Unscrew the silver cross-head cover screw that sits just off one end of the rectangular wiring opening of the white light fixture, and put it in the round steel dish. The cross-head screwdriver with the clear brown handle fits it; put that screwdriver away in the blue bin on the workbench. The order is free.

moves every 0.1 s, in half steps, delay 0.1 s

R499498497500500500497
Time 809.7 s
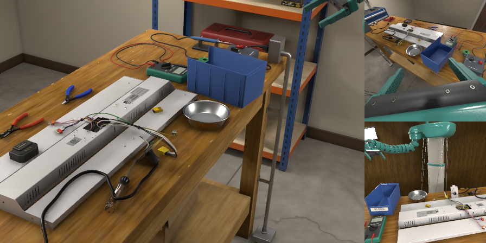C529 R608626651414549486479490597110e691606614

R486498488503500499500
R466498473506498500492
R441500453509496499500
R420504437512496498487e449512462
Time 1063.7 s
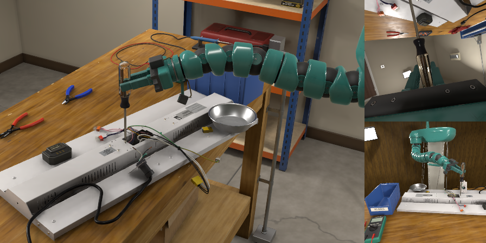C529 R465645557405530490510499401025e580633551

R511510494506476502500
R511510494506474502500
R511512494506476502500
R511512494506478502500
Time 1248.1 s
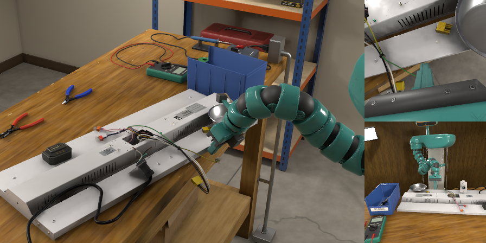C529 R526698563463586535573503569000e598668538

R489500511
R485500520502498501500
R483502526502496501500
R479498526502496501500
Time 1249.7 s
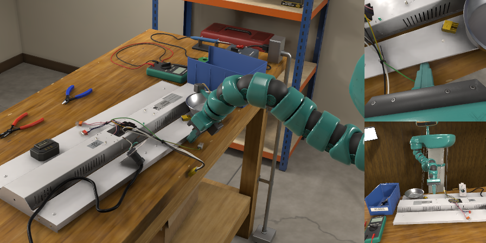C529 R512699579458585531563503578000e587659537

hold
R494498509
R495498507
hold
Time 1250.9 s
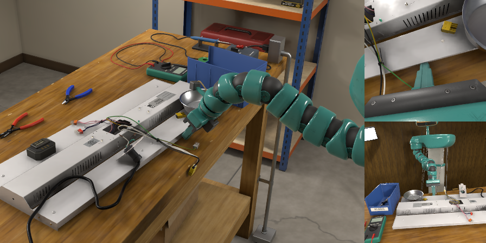C529 R508699584455584530560504580000e584657539

R471498529501496507500
R470498531503496508500e487498527
R468494526503494508500e491504533
R468496530e489500539
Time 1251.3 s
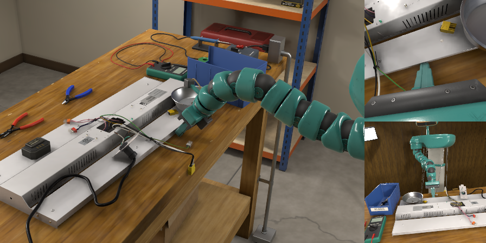C529 R503699589452582530557504582000e582656543

R467496528501496507500e489494537
R471494525503496508500e492492531
R474494522503496508500e493488527
R479496515502496505500e497486523
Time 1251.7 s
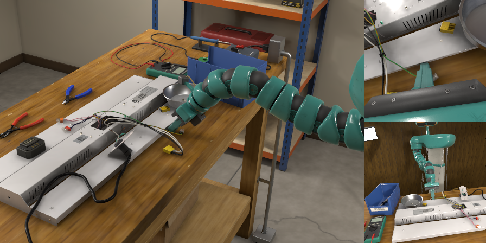C529 R497699594448580529555505584000e580655550

R484496513
R485494511500498504500
R485494509
hold
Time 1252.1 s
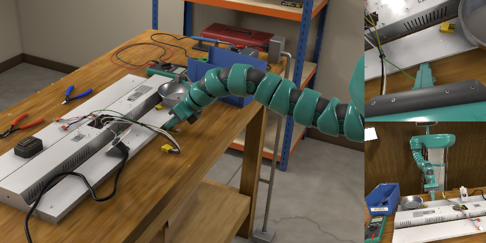C529 R494699596446579528553506585000e579652553

hold
R494498504
hold
hold
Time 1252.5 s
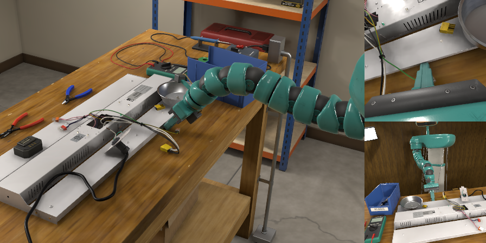C529 R494699596446579528553506585000e579651554

R499486504
R505472504501502503510
R520456510493514506509
R534442516484528508511
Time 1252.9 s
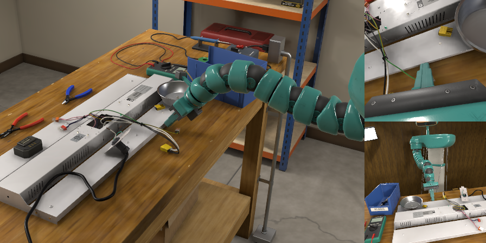C529 R495696597446579528554507584000e579652554

R542438524477542510500
R541446527471550512508
R540462529467554513500
R537466530469556513503
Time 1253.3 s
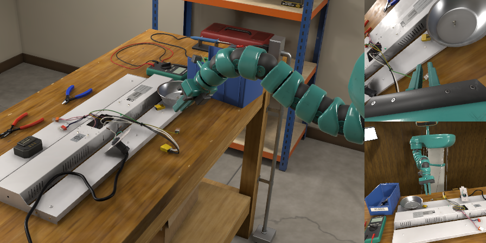C529 R503684602448580531575526561014e583650556

R536472529469556513500
R533474531471556514503
R532480532471556512500
R530484532473554513500
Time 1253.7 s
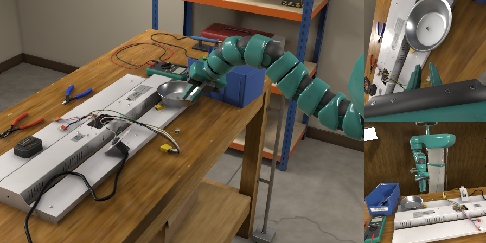C529 R510679609453582533588543519020e585646559

R528488531472556515500
R527494530472556515500
R523500533475556514500
R518508529477554514503
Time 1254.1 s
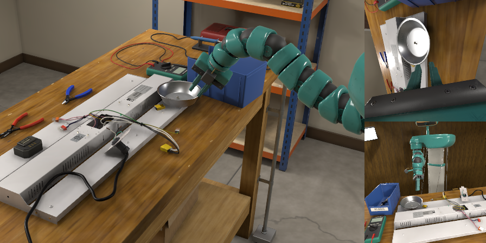C529 R516677616457584534581552474020e586641562

R511516526480548513500e497472503
R504520523485536511500e491472501
R501516509491520505500
hold
